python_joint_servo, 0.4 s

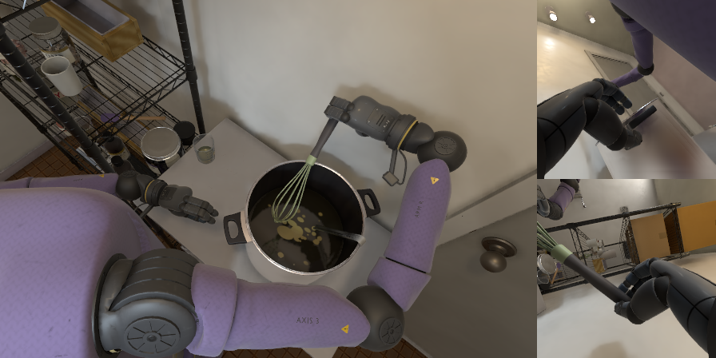R joints -38 69 65 85 -39 74 82, 357 -573 456, 74 21 -64, 22 82 53, 12, tips 17 25 105, 26 52 106, 7 52 106. L joints 51 -10 -93 67 -10 35 61, 228 -286 240, -33 -80 -50, 19 46 -87, 41, tips 16 -12 105, 26 -69 106, 7 -69 106. Torso joints 552. Camera -13 -354 916, 44 -12 -89, -9 -99 9
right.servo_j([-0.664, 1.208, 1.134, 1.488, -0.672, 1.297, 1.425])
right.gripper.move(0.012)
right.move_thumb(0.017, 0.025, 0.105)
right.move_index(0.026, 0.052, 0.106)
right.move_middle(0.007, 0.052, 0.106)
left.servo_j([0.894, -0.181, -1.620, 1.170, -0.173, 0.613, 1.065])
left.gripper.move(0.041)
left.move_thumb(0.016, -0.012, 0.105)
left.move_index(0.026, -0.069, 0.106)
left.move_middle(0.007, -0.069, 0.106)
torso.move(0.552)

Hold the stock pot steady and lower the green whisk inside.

right.servo_j([-0.664, 1.209, 1.135, 1.487, -0.672, 1.297, 1.427])
right.gripper.move(0.000)
right.move_thumb(0.020, 0.046, 0.098)
right.move_index(0.026, 0.038, 0.099)
right.move_middle(0.007, 0.045, 0.103)
left.servo_j([0.930, -0.184, -1.669, 1.171, -0.065, 0.607, 1.000])
left.move_index(0.026, -0.069, 0.107)
left.move_middle(0.007, -0.069, 0.107)
